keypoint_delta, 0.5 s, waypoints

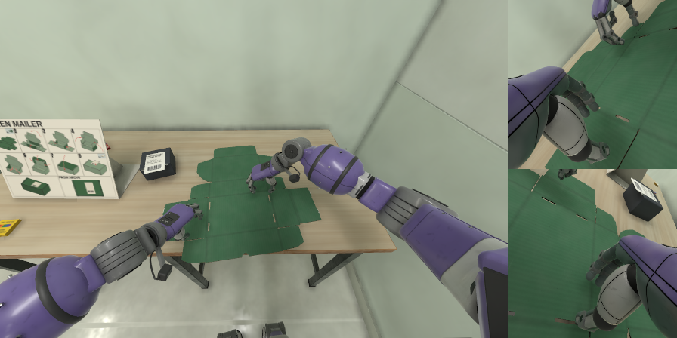R 31 522 384, 5 100 0, -99 5 16, 46, tips 15 16 124, 24 77 126, 6 77 125, -10 40 66. L -194 509 236, 1 97 25, -40 23 -89, 46, tips 15 -16 124, 24 -77 126, 6 -77 125, -10 -40 66. Base. Camera 571, 0 73 69, 100 0 0

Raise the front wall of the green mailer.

R456525490493503520483497480t500500500i500499499m500501500r500500500 L542518418516499545516469543t500499500i500500500m500499500r500500500 B500500500
